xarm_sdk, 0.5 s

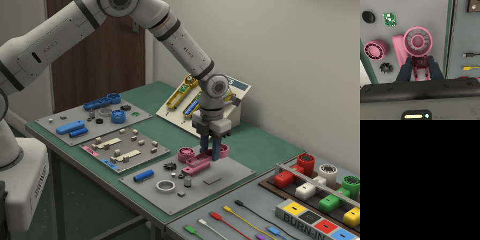R 260 -562 79, 1 -1 -100, -73 -68 0, 32. Base. Camera -1230 -452 942, 89 -1 -45, 0 -100 2
arm.set_servo_cartesian([259.6, -562.4, 78.9, -180.0, -0.5, -46.9])
arm.set_gripper_position(246)
base.move(0.0, 0.0, 0.0)

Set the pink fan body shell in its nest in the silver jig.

arm.set_servo_cartesian([331.9, -455.8, 90.3, -180.1, 0.0, -47.5])
arm.set_gripper_position(211)
base.move(-0.1, 0.0, 0.0)
